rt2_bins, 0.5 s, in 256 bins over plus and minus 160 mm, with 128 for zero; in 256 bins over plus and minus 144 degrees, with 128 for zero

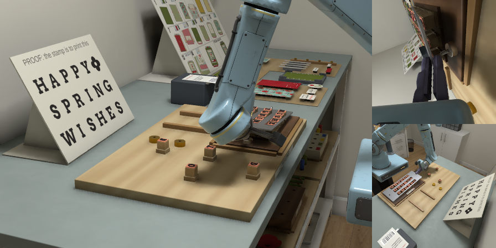R 425 88 896, 0 -93 -37, 0 37 -93, 4. Camera 135 1246 1287, 34 -89 -31, -93 -36 2

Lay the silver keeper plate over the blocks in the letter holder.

0 128 130 119 126 128 128 178
